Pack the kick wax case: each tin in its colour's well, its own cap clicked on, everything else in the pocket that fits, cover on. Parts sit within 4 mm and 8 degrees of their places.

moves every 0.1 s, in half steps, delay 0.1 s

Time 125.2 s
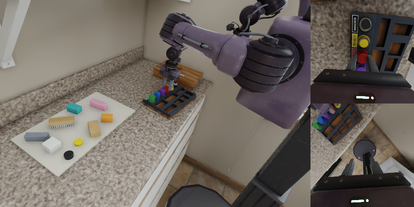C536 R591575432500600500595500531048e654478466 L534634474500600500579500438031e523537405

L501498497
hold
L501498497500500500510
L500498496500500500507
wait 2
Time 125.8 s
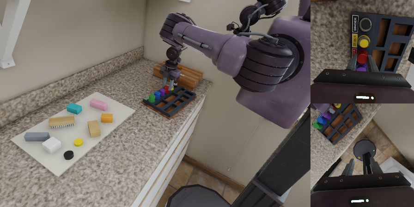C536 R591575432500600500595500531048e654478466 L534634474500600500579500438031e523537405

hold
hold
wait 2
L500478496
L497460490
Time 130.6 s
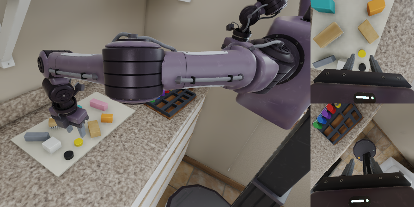C536 R591575431500600500595500531048e655478466 L444629367505599516595500469044e497533315

L504542503
L503550501
L502542499
L504528498
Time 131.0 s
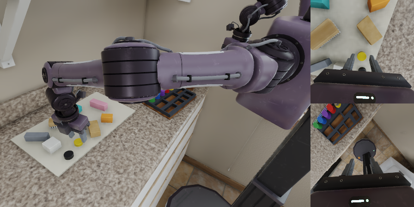C536 R591575431500600500595500531048e655478466 L444638367505599516595500469044e496535318

L504512500
hold
hold
L502496499500500500460
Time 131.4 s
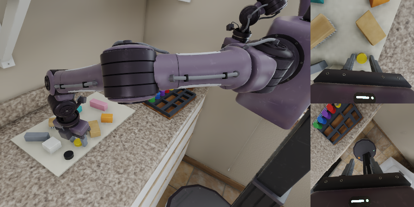C536 R591575431500600500595500531048e655478466 L444642367505599516595500469044e496537319

L502498499500500500460
L503498501500500500460
hold
L504496500500500500468
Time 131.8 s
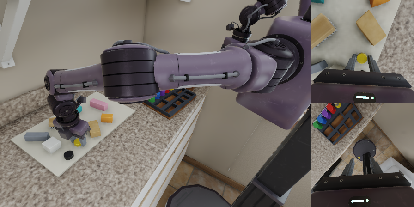C536 R591575431500600500595500531048e655478466 L444642367505599516595500469032e496537319

hold
hold
L502498499
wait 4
L504476500
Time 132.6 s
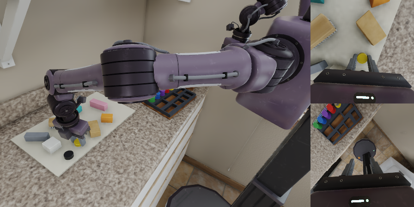C536 R591575431500600500595500531048e655478466 L444642367506599516595500469031e496537319

L505452502
L516430514
L530422532500502500500
L548438554500506500500
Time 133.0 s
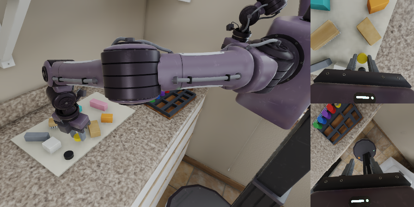C536 R591575431500600500595500531048e655478466 L445633368505598517595500469031e497534315

L565464572499508498500
L570484583499508498500
L571496585500506500500
L573500584500506500500
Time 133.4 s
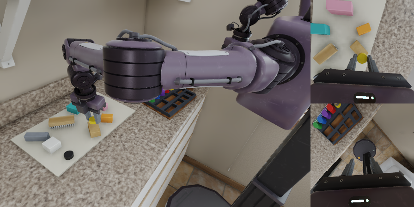C536 R591575431500600500595500531048e655478466 L457624383506599516593500464031e497533316

L572498582500508500500e485490549
L572496582502508499500e485488553
L572496582502508499500
L574498581500508500500
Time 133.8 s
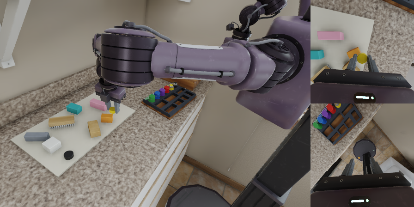C536 R591575431500600500595500531048e654478466 L473624402507599516591500459031e494531325

L572498582500506500500
L572498582500506500500
L572498582500508500500e495496577
L571498580501508502500e502492585
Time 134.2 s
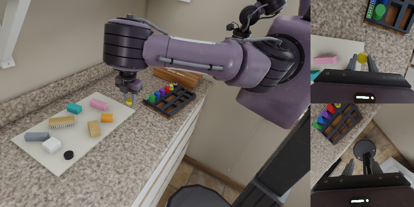C536 R591575431500600500595500531048e654478466 L489624420508599515589500455031e492531340

Re499502503 L572498582503508501500
L572498582502508499500
L571498580500506500500
L570496583500506500500e523500592
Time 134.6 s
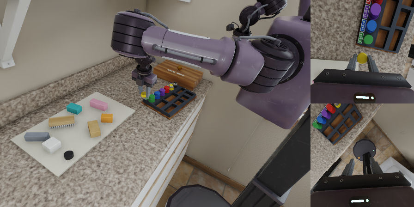C536 R591576431500600500595500531048e654478466 L504624438509598515586500449031e493531358

Re498500501 L572498582500508500500e533500593
L571498580500508500500e538502591
L571500580500506500500e543508586
L570498581503506501500e553510585
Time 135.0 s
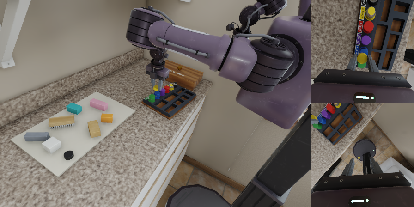C536 R591576431500600500595500531048e654478466 L520624457510599514583499444031e500532378

L570500578501508502500e560510584
L569504579500508500500e570510585
L563512573502506499500e572516573
L544520549e555518548
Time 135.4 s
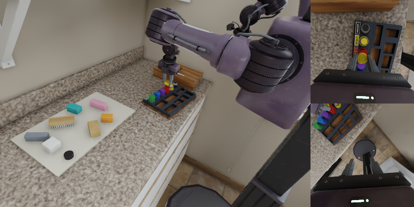C536 R591575432500600500595500531048e654478466 L536625476510599513580499440031e513534397

L524524524
L508516507
L501506497
hold
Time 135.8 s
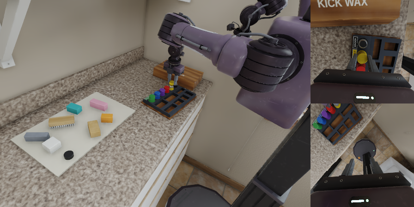C536 R591576432500600500595500531048e654478466 L542630484511598514579500439031e521537404

hold
hold
hold
hold
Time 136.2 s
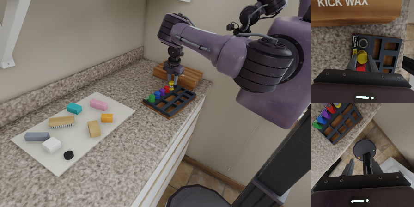C536 R591575432500600500595500531048e655478466 L542630483511598514579500439031e521537404

hold
L496500493
hold
hold
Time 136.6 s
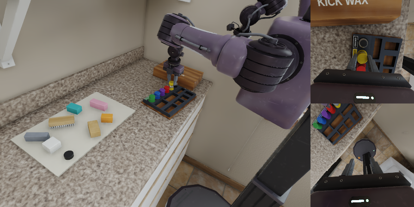C536 R591575432500600500595500531048e655478466 L542630483511598514579500439031e521537404

hold
L501500497
L501504497
L501506497
L500508496
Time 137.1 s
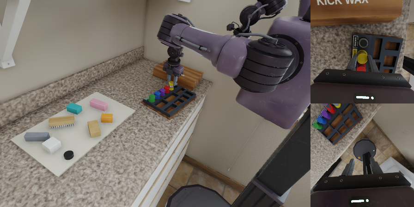C536 R591575432500600500595500531048e655478466 L542631483511598514579500439031e521537404

L500508496
L500508496
L501506497
L501506497
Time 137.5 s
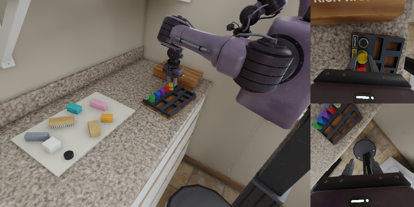C536 R591575432500600500595500531048e655478466 L542633483511598514579500439031e521539404

L500508496
L500508496
L500512496
L500516496
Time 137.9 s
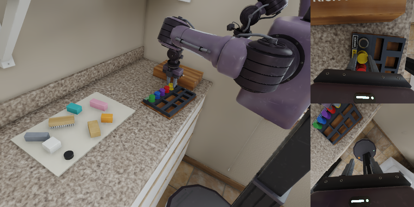C536 R591575431500600500595500531048e655478466 L542634483511598514579500439031e522539404

L500518496
L500518496498502501500
hold
L500510496
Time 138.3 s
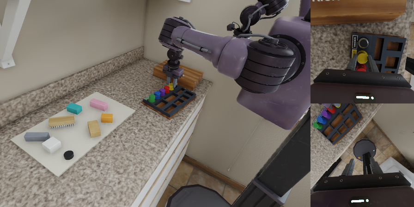C536 R591575431500600500595500531048e654478466 L542634483511598514579500439031e522540405

L500506496
L500502496
L500500496
hold
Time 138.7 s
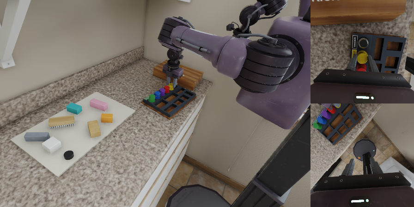C536 R591576432500600500595500531048e654478466 L542634483511598514579500438031e522539404

hold
L500500496500500500510
L500500496500500500507
hold
hold
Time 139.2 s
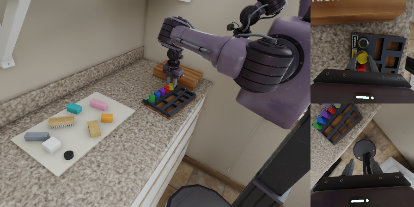C536 R591575432500600500595500531048e655478466 L542634483511598514579500438031e522539404

hold
hold
hold
hold
L501476497
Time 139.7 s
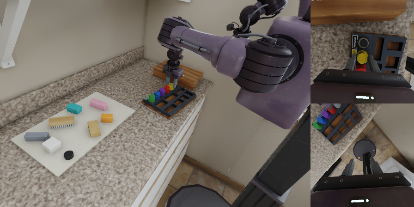C536 R591575432500600500595500531048e655478466 L542634483511599513579500438038e522540404

L495456491
L475454466500498500500
L456460437502496499500
L442472420502494499500e427478425
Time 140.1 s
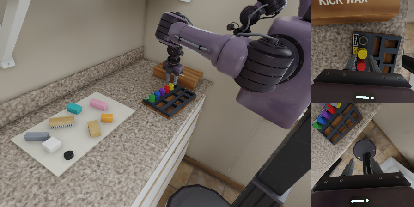C536 R591575432500600500595500531048e655478466 L540627480510599514579500439038e517536401

L437486414501494497500e433486420
L437496414501494497500e444494419
L438500415502494499500e452494417
L438500415502494499500
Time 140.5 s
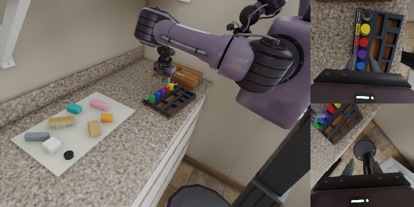C536 R591575431500600500595500531048e655478466 L526623462511598516582500443038e502532382

L438498415501494497503
L438498415501494497500
L438500415502494499500
L438500415502492499500
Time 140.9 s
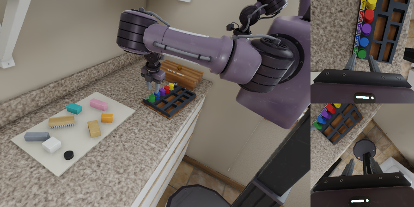C536 R591575431500600500595500531048e654478467 L511623443511598518585500447038e493532361

L440498416502492499500e494496415
L440498416502494499500e499494417
L439498414500494500500
L439498417500494500500
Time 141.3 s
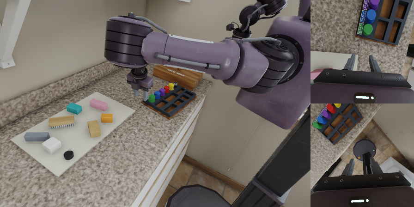C536 R591575431500600500595500531048e654478466 L497623425511597520587500451041e492531340

L439500417502494499500
L439500417502494499500
L439498417502492499500
L439498417502492499500
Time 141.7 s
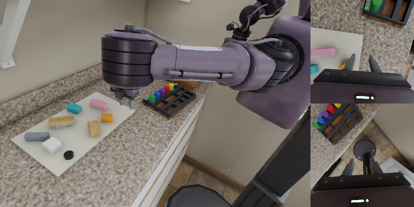C536 R591575431500600500595500531048e654478466 L482623406511597522590500455041e495533322

L440498416502494499503
L440498416502494499500
L439498417500494500500
L439498417500492500500
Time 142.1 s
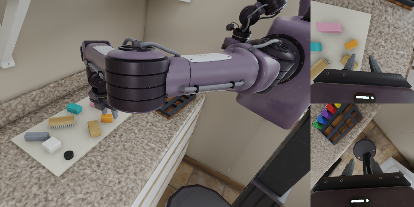C536 R591575431500600500595500531048e654478467 L468623387511596525592500460041e499535310

L441498418502492499500
L440498416503494501500
L439500417503494501500
L441504418502494499500
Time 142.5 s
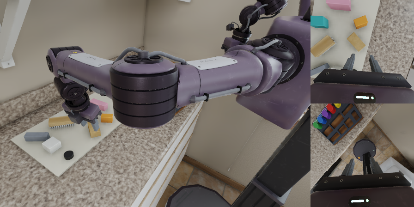C536 R591575431500600500595500531048e654478467 L454623368510596527594500465044e502536305

L445510425500494500500e490494515
L461520448
L479522473
L495518487
